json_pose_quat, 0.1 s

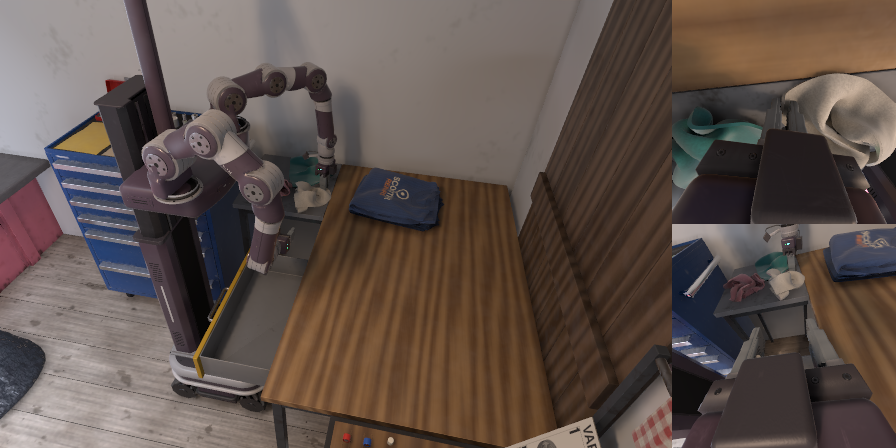R 286 -8 934, -1 95 -30, 100 0 -1, 61. L 334 449 815, -2 -7 -100, -27 -96 7, 12. Base. Camera 640 -1046 1865, -13 76 -64, 98 19 3
{"right": {"position": [0.286, -0.008, 0.934], "rotation": [0.421, -0.571, -0.570, -0.414], "gripper": 0.061}, "left": {"position": [0.334, 0.449, 0.815], "rotation": [0.035, 0.990, -0.137, -0.005], "gripper": 0.012}, "base": [0.000, 0.000, 0.000]}

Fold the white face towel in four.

{"right": {"position": [0.287, -0.007, 0.934]}, "left": {"position": [0.332, 0.446, 0.812], "rotation": [0.036, 0.990, -0.137, -0.005], "gripper": 0.009}}
